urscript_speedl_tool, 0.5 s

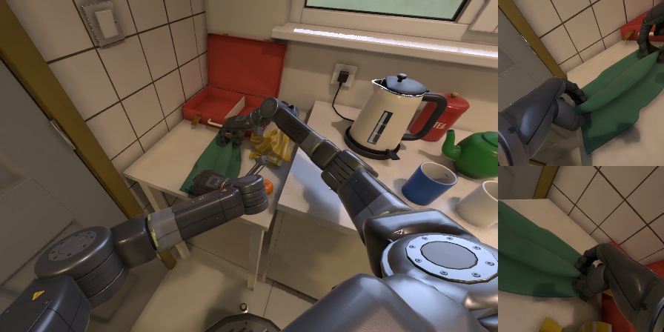R -63 505 609, -25 96 7, -93 -26 26, 20, tips 15 29 125, 24 64 126, 6 64 125, -10 40 65, -22 39 57. L -107 505 385, -20 92 33, 85 33 -41, 25, tips 15 -27 124, 24 -67 125, 6 -67 125, -10 -40 65, -21 -39 59. Base. Head -30 44. Camera 1376, 2 72 69, 100 -2 0

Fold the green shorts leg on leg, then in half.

speedl(in_tool([0.002, -0.008, -0.002, 0.25, 0.00, 0.04]), a=5) # right
rq_move(157) # right
set_thumb([-0.001, -0.020, 0.001]) # right
set_index([0.000, 0.021, 0.001]) # right
set_middle([0.000, 0.021, 0.001]) # right
set_ring([0.000, 0.000, 0.003]) # right
set_little([0.000, 0.000, 0.000]) # right
speedl(in_tool([0.002, 0.015, -0.004, -0.33, -0.08, -0.06]), a=5) # left
rq_move(141) # left
set_thumb([-0.001, 0.021, 0.000]) # left
set_index([0.001, -0.022, 0.001]) # left
set_middle([0.000, -0.022, 0.001]) # left
set_ring([0.000, 0.000, 0.000]) # left
set_little([0.000, 0.000, 0.000]) # left
set_base([0.000, 0.000, 0.000])
set_head([0.00, 0.00])
